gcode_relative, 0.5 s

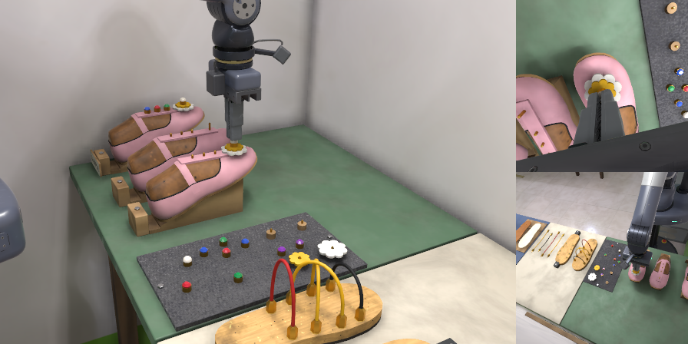R 531 -126 150, 1 0 -100, -27 -96 0, 3. Camera -64 -781 508, 64 63 -44, 71 -70 2

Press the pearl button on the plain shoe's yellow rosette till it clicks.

G91 G1 X-0.2 Y-0.1 Z-1.0 A-0.2 B0.2 C0.0 S20.0
